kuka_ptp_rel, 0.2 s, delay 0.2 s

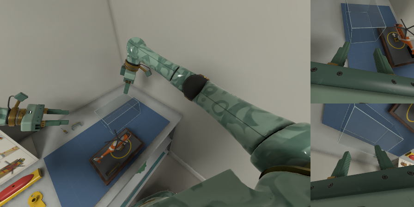R joints 82 7 -54 55 105 -109 0, 624 -26 1030, 9 36 -93, -97 25 1, 56. L joints 51 48 -34 74 137 -95 137, 555 278 982, 16 -80 -58, -98 -19 0, 56. Torso joints 339. Base. Head -19 46. Camera 142 -26 1376, 66 -23 -72, -32 -95 0

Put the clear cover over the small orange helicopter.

R: PTP_REL {A1 -4.08, A2 3.91, A3 0.19, A4 4.67, A5 -1.30, A6 1.62, A7 -1.27}
L: PTP_REL {A1 0.25, A2 -3.55, A3 -0.93, A4 -2.75, A5 -3.04, A6 1.65, A7 -1.74}
